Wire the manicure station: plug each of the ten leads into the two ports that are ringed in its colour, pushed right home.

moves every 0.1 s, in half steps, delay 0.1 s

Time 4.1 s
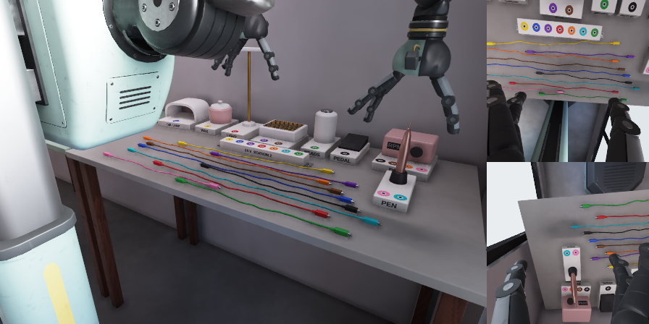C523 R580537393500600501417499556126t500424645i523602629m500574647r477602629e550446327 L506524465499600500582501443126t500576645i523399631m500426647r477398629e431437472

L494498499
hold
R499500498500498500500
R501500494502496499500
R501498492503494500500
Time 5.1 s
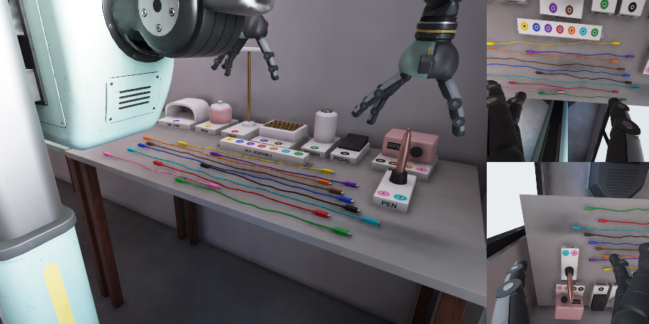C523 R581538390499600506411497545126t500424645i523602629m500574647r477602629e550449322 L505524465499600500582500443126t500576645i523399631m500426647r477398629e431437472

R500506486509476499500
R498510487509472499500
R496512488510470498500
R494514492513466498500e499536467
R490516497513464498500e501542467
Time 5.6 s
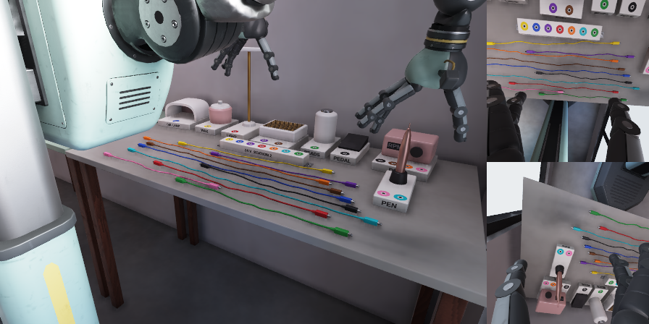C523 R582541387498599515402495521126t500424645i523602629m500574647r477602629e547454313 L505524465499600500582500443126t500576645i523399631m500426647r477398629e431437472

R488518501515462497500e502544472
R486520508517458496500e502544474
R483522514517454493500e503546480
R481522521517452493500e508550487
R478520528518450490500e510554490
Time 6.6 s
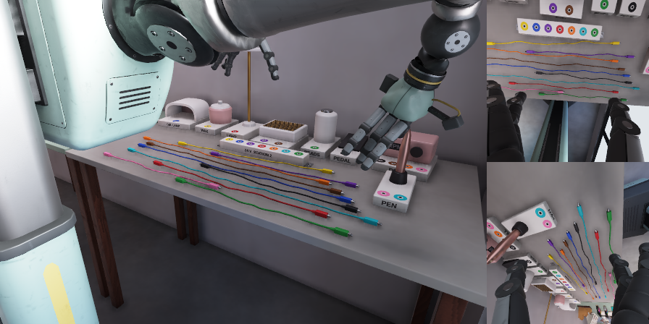C523 R571552401487590541428520433126t500424645i523602629m500574647r477602629e551481304 L505524465499600500582501443126t500576645i523399630m500426647r477398629e431437472

R465504554519442479500e520538518
R465502554519442479500e520532522
R465498554519444479500e520526528
R465496551520446476500e520522528
R465492551519446475500
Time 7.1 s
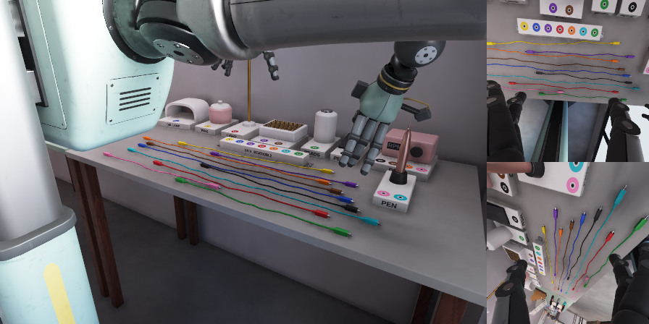C523 R563553415481586547473542413126t500424645i523602629m500574647r477602629e555488309 L505524465499600500582501443126t500576645i523399630m500426647r477398629e431437472

R467490547516450474500
R468490542516450474500
R469488539516452474500e516506526
R472486537514456475500e514494527 Le504498499
R474488533513458476500e512492528
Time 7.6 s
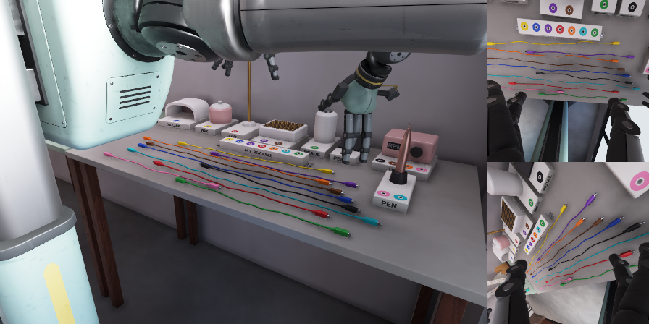C523 R555551428479583551527555421126t500424645i523602629m500574647r477602629e560491317 L505524465499600500582501443126t500576645i523399630m500426647r477398629e431437472

R476484532513456474500e512492528
R478486528510464476500e511490526 Le503500498
R481490521508470480500e508492521
R484488519507474483500e508492519 Li500498498
R488490514507478485500e505492514
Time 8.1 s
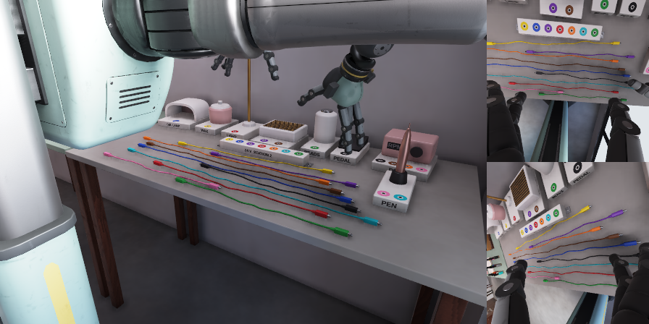C523 R550548435479583551562552441126t500424645i523602629m500574647r477602629e563489324 L505524465499600500582501443126t500576645i523399630m500426647r477398629e431437472

R490492510504480488500
R491492509503484490500
R493494507503490493500
R495496503502494496500
hold
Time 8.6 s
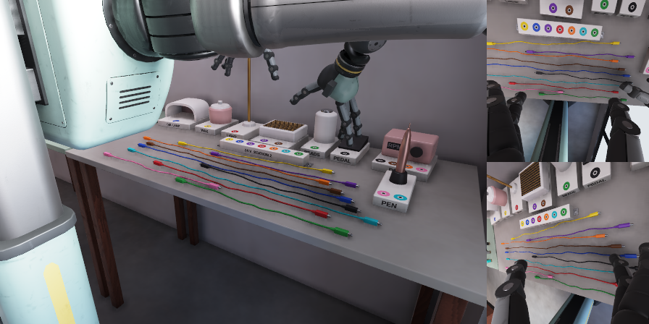C523 R548546437479583551573548451126t500424645i523602629m500574647r477602629e563488326 L505524465499600500582501443126t500576645i523399631m500426647r477398629e431437472

hold
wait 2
R494498499
R494496499
hold
hold
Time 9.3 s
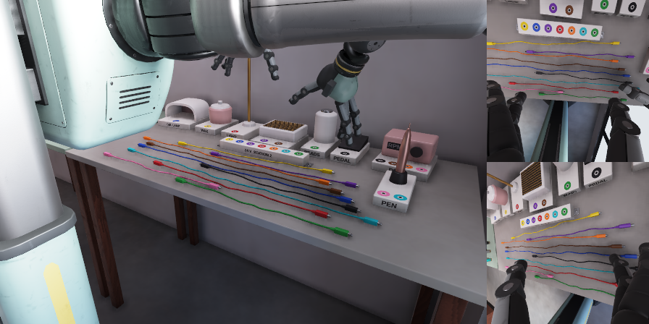C523 R548546437479583551573548451126t500424645i523602629m500574647r477602629e563488326 L505524465499600500582501443126t500576645i523399631m500426647r477398629e431437472

hold
R497498500500500497500t500503500m500498500 L490504507500494500500t500497500i500499499m500503500
Rt500506500m500494500 L483508514500486500500t500494500m500506500
R494496499t500509500m500491500 L474516523500478500500t500491500m500509500e485506520
Rt500510500m500490500 L467522530500474500500t500490500i500498498m500510500e478502520
Rt500510500m500490500 L460526538500470500500t500490500m500511500e472508530
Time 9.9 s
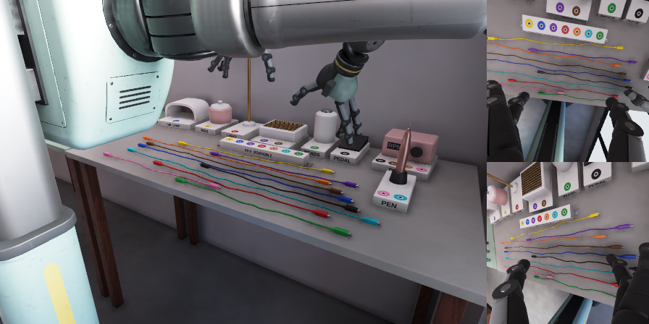C523 R548546437480583551574547452116t500432645i523602629m500566647r477602629e563488326 L502526468499600500589501454117t500568645i523400631m500434647r477398629e427437476

Rt500508500m500489500 L453530545500470500500t500492500m500511500e466518539
Rt500507499m500489499 L453534548500470500500t500493500m500511500e465522541
Rt500506499m500489499 L451536549500470500500t500494500m500511500
Rt500506500m500490500 L453534548500470500500t500494499m500511500
Rt500507500m500489500 L453532548500470500500t500493499m500511500
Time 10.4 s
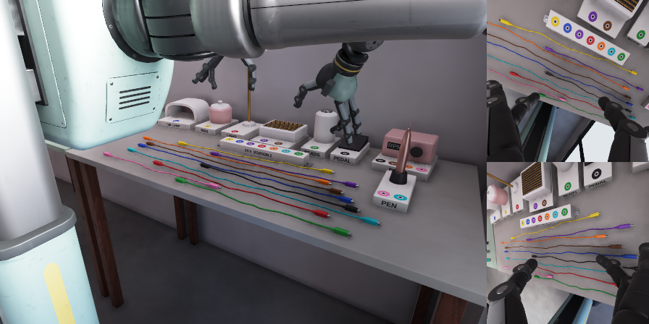C523 R548546437480583551574547452089t500443645i523602629m500550646r477602629e563488326 L490536481499600499598501480089t500557646i523400632m500451647r477398629e417443487

Rt500508500m500489500 L451534549500470500500t500492499m500511500
Rt500509500m500488500 L451534549500470500500t500491500m500512500
Rt500509499m500488500 L452534546500470500500t500491500m500512500
Rt500509500m500490500 L452532546500470500500t500491500m500512500
Rt500509500m500495500 L451534549500470500500t500491500m500512500
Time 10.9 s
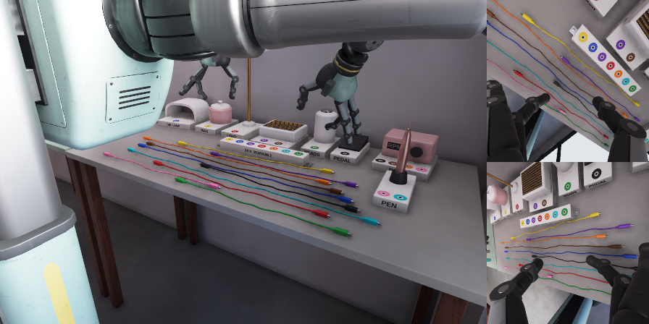C523 R548546437480583551574547452062t500453645i523602629m500533647r477602629e563488326 L477545494499600499600501509062t500546645i523400632m500467647r477398629e406450496

Rt500509500m500496500 L453534548500470500500t500491500m500506500
Rt500510500 L453534548501470502500t500490500m500505500
Rt500511500 L453534548501470502500t500489500
Rt500505499i500500501m500491498r500500501 L451534549502470499500t500488500
Rt500516496i500498502m500474491r500498502 L451534549502470499500t500494500m500502500
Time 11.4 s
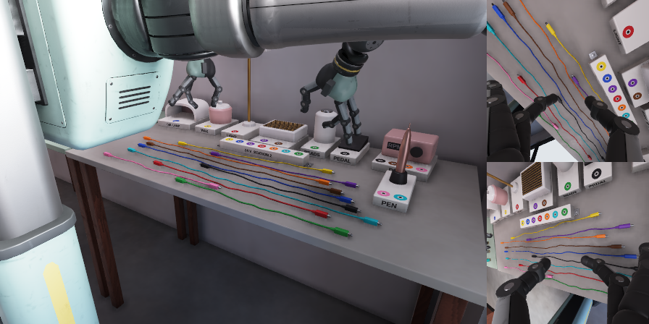C523 R548546437480583551574547452046t500465645i523602629m500528646r477602629e563488326 L466554505499600499594502534041t500535645i523400632m500477647r477398629e398456501

R497498500t500502500i500501500m500501500r500501500 L451534549500470500500t500490497i500499499m500517494r500502502
Rt500501501 L453534548500470500500t500498500i500497497m500501500r500499500
Ri500501499r500501499 L453536548500470500500t500496500
L453536548500470500500t500498501m500492502
Rm500503501 L455540544500470500500
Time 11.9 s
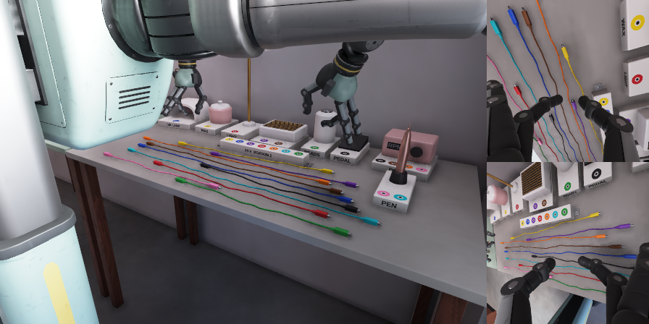C523 R548546437480583551573547451037t500471645i523603629m500525646r477603629e563488325 L454564519499600499581501559026t500526645i523401632m500482646r477397629e387463505

L457544543501470502500i500496496
L462552536500470500500
L469554532500472500500
L479552522500476500500
L490546510502480499500
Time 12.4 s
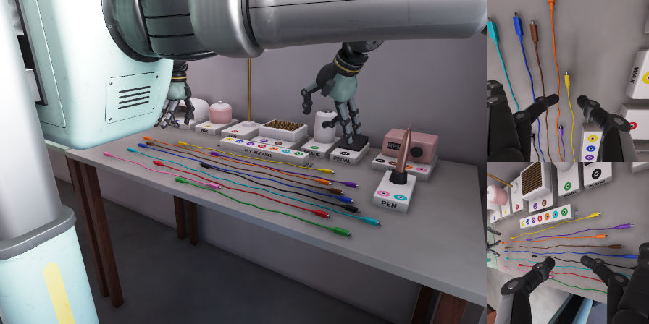C523 R548546437480583551574547451040t500470645i523603629m500528647r477603629e563488325 L443577529499600498561502579028t500524645i523400632m500478646r477398630e381472508

L494534502503484500500
L497524500500490500500
L500514500500496500500
L499508498
hold
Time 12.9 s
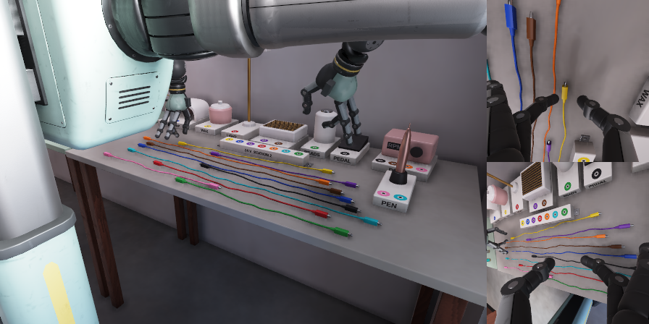C523 R548546437480583551574547451040t500470645i523603629m500528647r477603629e563488325 L442586531499600498551502586028t500524645i523400632m500478646r477398630e382478509

hold
L499498498
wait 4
L496498498
hold
hold
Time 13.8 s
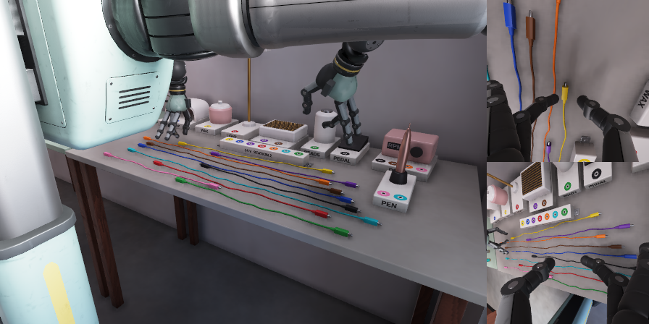C523 R548546437480583551574547451040t500470645i523603629m500528647r477603629e563488325 L442587531499600498551502586028t500524645i523400632m500478646r477398630e382478509

hold
L495508493t500496500i500497497m500503500r500499499
L492516489t500495500m500504500
L491522491500498500500t500495500m500504500
L495522496t500496499i500497497m500506499r500499499
L496520498t500487495i500499499m500519492r500501501
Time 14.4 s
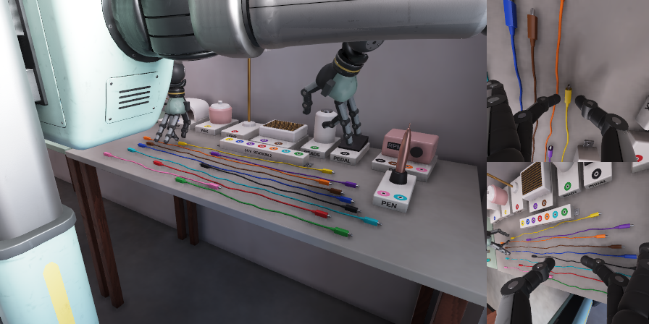C523 R548546437480583551574547451040t500470645i523603629m500528647r477603629e563488326 L441590529499600498550502586020t500519645i523401632m500482646r477399631e382481509

L500514500t500499500i500496497m500501500r500498498
L502508503t500493498i500498498m500508497r500500499
L502504506t500505502i500496496m500491504r500498498
L500504503m500492503r500496497
L498508501m500491504r500496496
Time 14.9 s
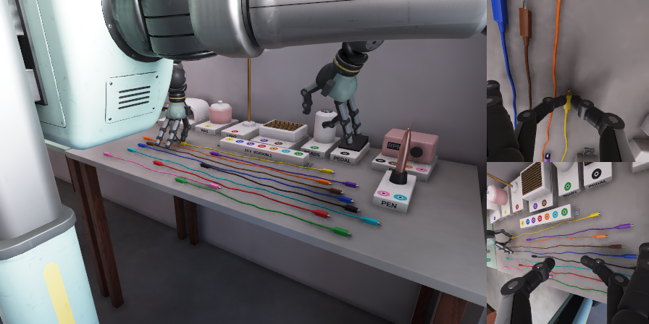C523 R548546437480583551574547451040t500470645i523603629m500528647r477603629e563488326 L441593530499600498550502587006t500513643i523400631m500490644r477401633e383482509

Lm500496501r500497497
Lm500499500
Lt500502501
hold
Lt500501501m500501500
Lt500497501m500505500
hold
Lt500496500m500505500
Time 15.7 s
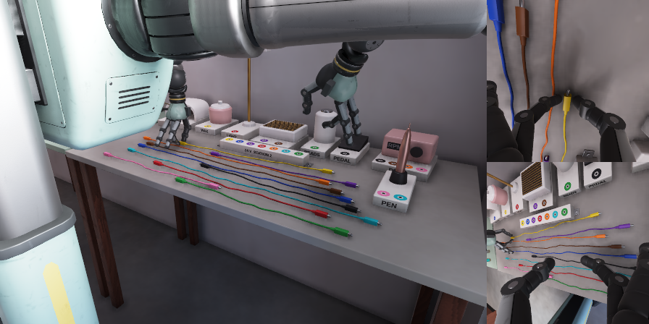C523 R548546437480583551574547451040t500470645i523603629m500528647r477603629e563488326 L441594530499600499550502587014t500516644i523398629m500484646r477398629e383483509

L498502497t500495500m500505500
Lt500497500m500501500
Lt500497499i500501501m500505498r500501501
Lt500495497i500504503m500510495r500505504
Lt500492496i500506505m500514494r500506505
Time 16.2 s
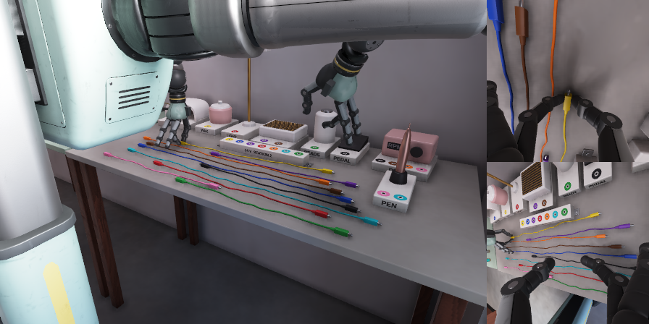C523 R548546437480583551574547451040t500470645i523603629m500528647r477603629e563488326 L441594531499600499550501587009t500514645i523398629m500487647r477398629e383483509

Li500506505m500512495r500506505
Li500506505r500506505
Li500506505r500506505
Li500507504r500507505
R497498502 L496500498i500507504r500507504
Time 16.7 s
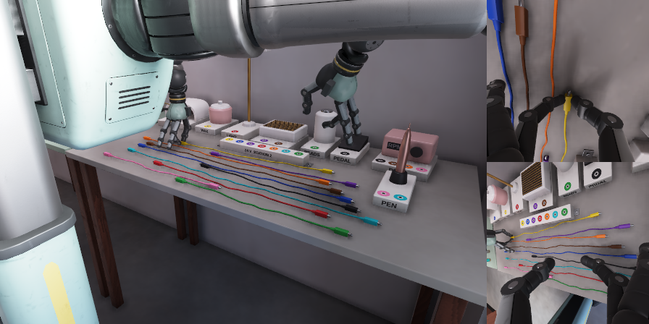C523 R548546437480583551574547451040t500470645i523603629m500528647r477603629e563488326 L441594531499600499550502587007t500514644i523406636m500489646r477406636e383483509

R488496514 L496488498i500507504r500506504
R478494528 L497474500499502498500i500507504r500506504
R466490546e517482552 L503456500496506491500t500492497i500506504r500506503
R458488561 L507444503490514482500i500506503r500503501
R447484581 L517430507485522472500i500506503r500501500
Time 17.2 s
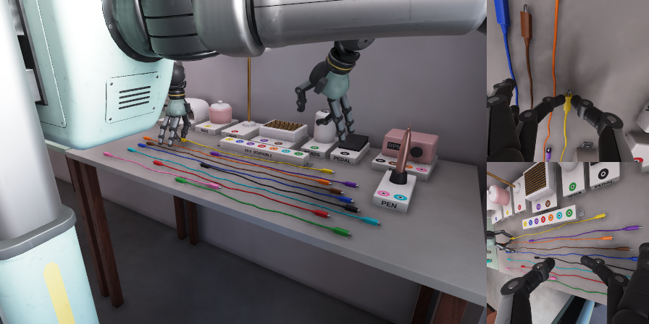C523 R544545443480583551573547452040t500470645i523603629m500528647r477603629e565486332 L442589530502600497552502585007t500513644i523416642m500489646r477416643e380480509

R436484594 L527426508482528464500r500503501
R432480599 L539426510483530458500
R434480598 L544428511485530457500r500505502
R434482598e487476624 L550428512486528456500
R434480600e477472624 L551432510487528453500
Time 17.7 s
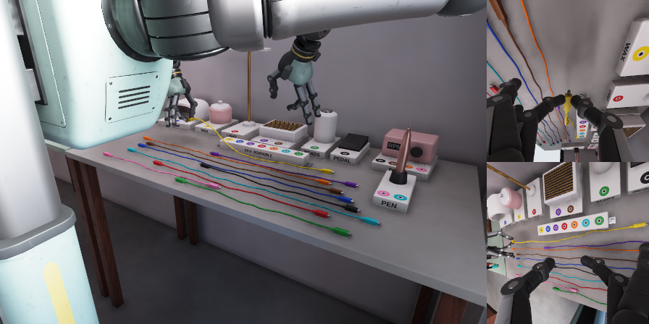C523 R526540471480584551573547451040t500470645i523603629m500528647r477603629e567479368 L453568533534591477572490569007t500513644i523422645m500489646r477421644e369477507

R435480599 L552436508488526452500
R434482598 L556436507493526451500
R436482596 L559442500494522450500
R436480596 L563446495494520450500
R435484595 L555464488497516458500
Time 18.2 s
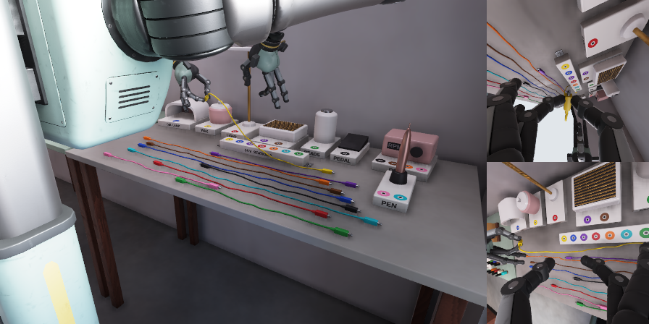C523 R510536496480584551573547451040t500470645i523603629m500528647r477603629e559475393 L467553535560569460576464554007t500513644i523422645m500489646r477422645e370481508

R435486595 L551478482499512464500
R442494577 L536492482499508474500
R449500560 L525498483499504481500
R463508541 L517500486
R471510525 L511500488
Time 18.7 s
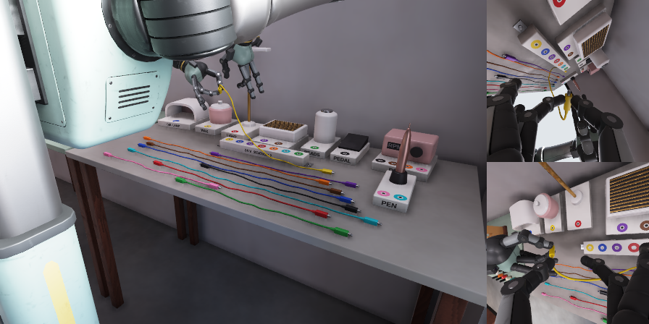C523 R492534521480584551573547451040t500470645i523603629m500528647r477603629e540473418 L480547531573548452568443547007t500513644i523422645m500489646r477422645e371490509

R484508511
R491504504 L502498496500500500500
hold
hold
hold
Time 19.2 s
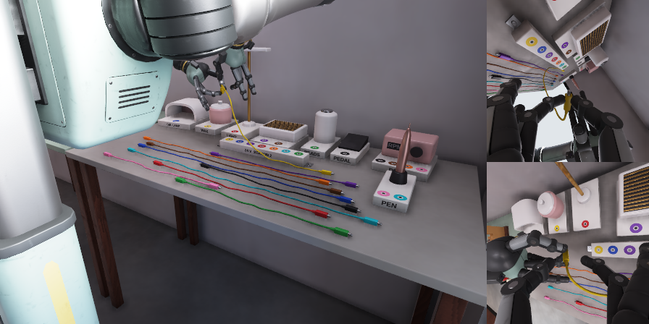C523 R488536524480584551573548451040t500470645i523603629m500528647r477603629e538474421 L481547531574548452568443547007t500513644i523422645m500489646r477422645e371490509

L499498496
hold
R502498496
R504498495
hold
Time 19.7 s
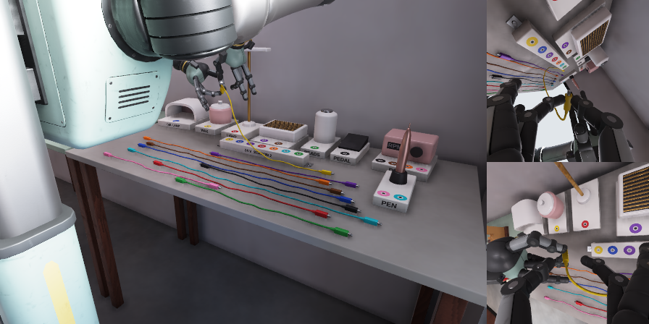C523 R489536524480583551573548451040t500470645i523603629m500528647r477603629e538474420 L481547531574548452568443547007t500513644i523422645m500489646r477422645e371490509

hold
hold
R496506498504500502500t500503500m500497500
R490512500507500503500t500505500m500495500
R487516499510500503500t500505500m500495500
